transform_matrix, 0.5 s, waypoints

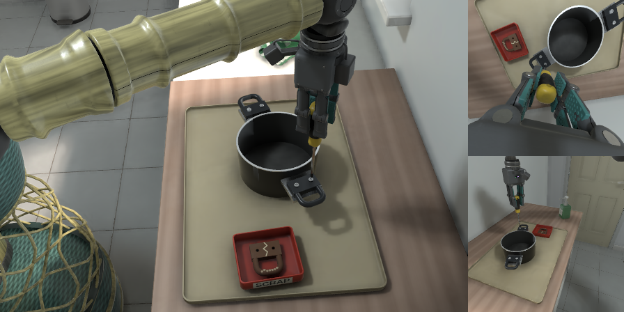R 860 -46 241, 1 0 -100, 32 95 0, 27. Camera 845 -688 836, -13 67 -73, 99 14 -5
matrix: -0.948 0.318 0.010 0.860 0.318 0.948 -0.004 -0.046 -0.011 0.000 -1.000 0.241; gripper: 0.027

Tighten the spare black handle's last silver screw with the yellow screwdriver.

matrix: -0.725 -0.689 0.003 0.857 -0.689 0.725 -0.006 -0.046 0.002 -0.006 -1.000 0.240; gripper: 0.018
